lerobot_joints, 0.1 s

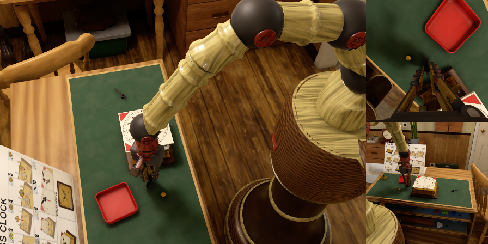R joints -12 35 33 79 0 33 123, 629 132 61, -1 0 -100, 93 -36 -1, 15. Torso joints 389. Base. Camera 556 718 1220, -3 -57 -82, -100 1 3
{"j1.pos": -12.3, "j2.pos": 35.0, "j3.pos": 33.2, "j4.pos": 79.3, "j5.pos": 0.4, "j6.pos": 32.9, "j7.pos": 123.2, "grip.pos": 12, "t1.pos": 389.2, "forward.pos": 0.0, "left.pos": 0.0, "turn_left.pos": 0.0}

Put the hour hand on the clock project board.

{"j1.pos": -12.2, "j2.pos": 36.9, "j3.pos": 33.9, "j4.pos": 78.3, "j5.pos": 0.7, "j6.pos": 30.7, "j7.pos": 122.9, "grip.pos": 8, "t1.pos": 389.4, "forward.pos": 0.0, "left.pos": 0.0, "turn_left.pos": 0.0}
